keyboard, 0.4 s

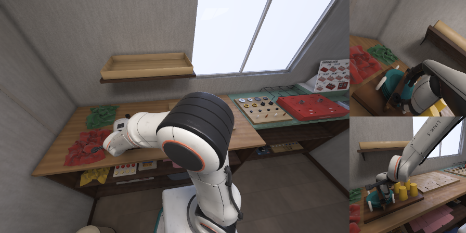R -321 617 462, -10 94 33, -29 -34 89, 49, tips 19 30 177, 34 100 178, 9 100 178, -14 57 94, -31 56 84. Base. Head -8 45. Camera 1590, 0 70 71, 100 0 0

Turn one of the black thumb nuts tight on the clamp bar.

> a3 r1 s9 z2 thumb 2 4 -1
